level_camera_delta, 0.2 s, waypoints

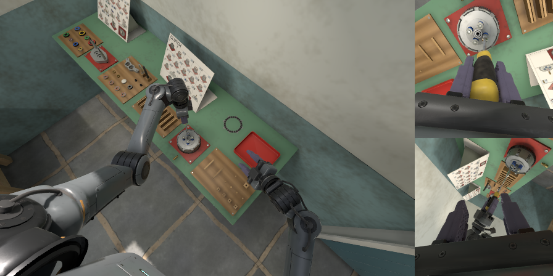R 153 704 208, -38 54 75, -44 61 -66, 52. L -111 791 443, 1 100 -2, -15 2 99, 33. Base. Head 31 67. Camera 1837, 0 92 39, 100 0 0

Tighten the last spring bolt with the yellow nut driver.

R500500500500500500500 L500499497500444500467 B500500500 E499500
